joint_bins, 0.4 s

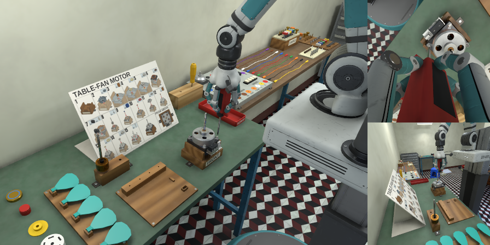R joints -12 9 139 0 33 24, 395 74 237, -1 0 -100, 98 -19 0, 41, tips 0 -27 147, 25 -8 146, 16 22 146, -18 26 146, -27 -9 146. Torso joints 798. Base. Camera -83 823 761, 54 -62 -57, -73 -68 4

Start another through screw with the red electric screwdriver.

129 133 127 128 124 127 42 128 128 128 128 128 128 128 128 128 128 128 128 128 128 128 128 128 128 128
